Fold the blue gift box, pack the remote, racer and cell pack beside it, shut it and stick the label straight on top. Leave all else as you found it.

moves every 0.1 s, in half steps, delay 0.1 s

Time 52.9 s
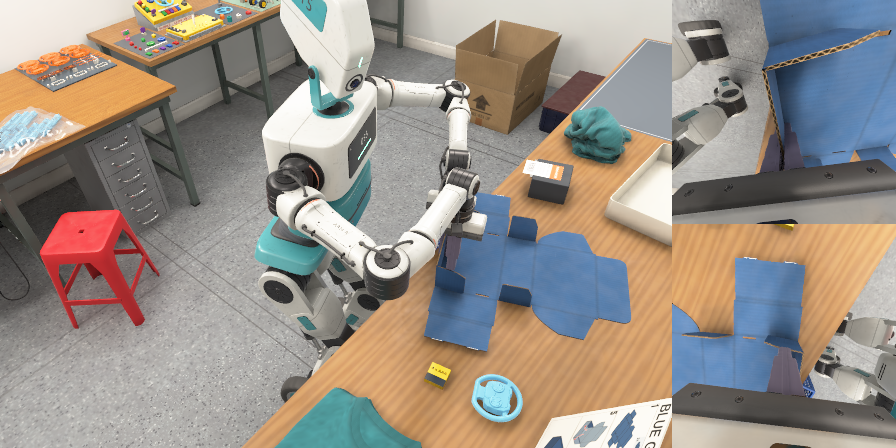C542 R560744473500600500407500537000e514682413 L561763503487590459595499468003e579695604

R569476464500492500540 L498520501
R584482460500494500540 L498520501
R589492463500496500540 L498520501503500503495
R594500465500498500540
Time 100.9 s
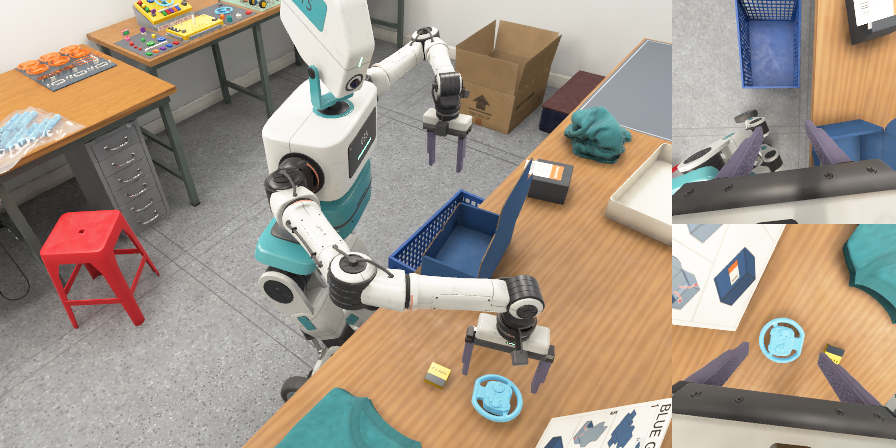C542 R572745392500600500406500533128e498674402 L569730561505600498584495445077e561666637

R501528498
R505556495
R503558495
R501544496
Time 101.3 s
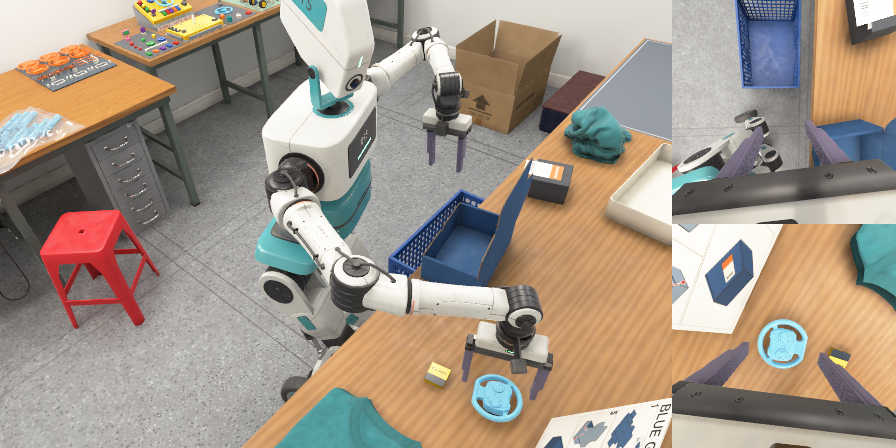C542 R573753391500600500406500533128e499676402 L569730561505600498584495445077e561666637

R499536498
R500534500
R502532499
R500530500
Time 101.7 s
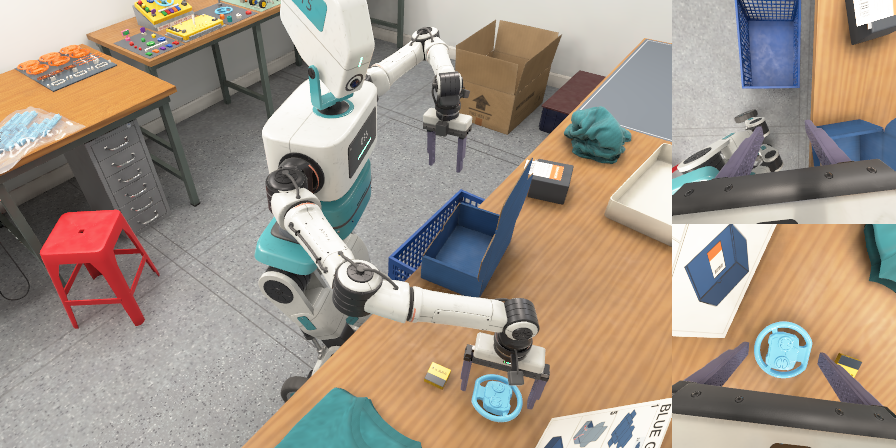C542 R573760391500600500406500533128e500680403 L569730561505600498584495445077e561666637

R500518500
R500506500
hold
R500500500500500500494
hold
